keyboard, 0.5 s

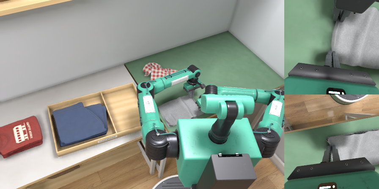R 424 1367 1040, -8 98 16, -89 0 -45, 7. L 374 1368 1144, 8 98 -16, -90 0 -44, 3. Base. Camera 2166, 2 76 64, 100 -3 0

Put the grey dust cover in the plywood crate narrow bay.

R> a6 r19 s3 x5 L> a6 r18 s3 x1
